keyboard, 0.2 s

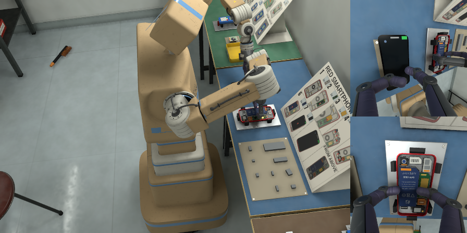R 265 1170 980, 0 100 0, 8 0 -100, 31, tips 0 -25 130, 0 23 131. L 245 1129 1138, 5 88 -47, 8 -47 -88, 0, tips 0 0 146, 0 -11 109. Base. Camera 1201, -7 77 64, 100 9 0

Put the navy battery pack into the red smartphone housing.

R> a1 f1 x15
